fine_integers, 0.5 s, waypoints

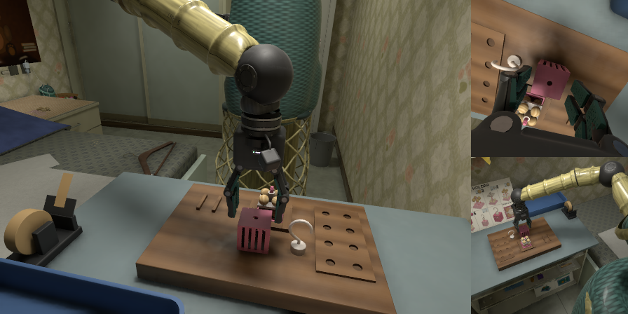R 785 151 119, 0 1 -100, 13 -99 -1, 70. Camera 1222 244 417, -87 -27 -41, -30 95 2
78456,15122,11887,-31288,-2095,20,6959

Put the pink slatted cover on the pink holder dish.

78728,15140,8984,-31285,-2196,-5,6958
